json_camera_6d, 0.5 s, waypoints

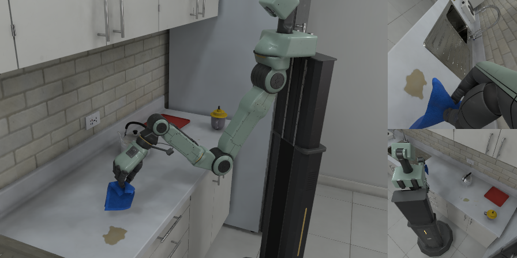R -265 208 1459, -30 78 56, -62 29 -73, 0, tips 21 46 147, 22 68 149, 8 54 76, -13 52 68. Base. Camera 1832, 4 -92 -39
{"arm": {"position": [-0.265, 0.208, 1.459], "rotation": [0.728, 0.562, -0.392, -0.616, 0.287, -0.733], "gripper": 0.000, "thumb": [0.021, 0.046, 0.147], "index": [0.022, 0.068, 0.149], "middle": [0.008, 0.054, 0.076], "ring": [-0.013, 0.052, 0.068]}, "base": [0.000, 0.000, 0.000]}

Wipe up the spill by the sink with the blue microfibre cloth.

{"arm": {"position": [-0.265, 0.207, 1.459], "rotation": [0.729, 0.561, -0.393, -0.615, 0.283, -0.736], "gripper": 0.000, "thumb": [0.025, 0.081, 0.130], "index": [0.029, 0.033, 0.130], "middle": [0.008, 0.054, 0.076], "ring": [-0.013, 0.052, 0.068]}, "base": [0.000, 0.000, 0.000]}
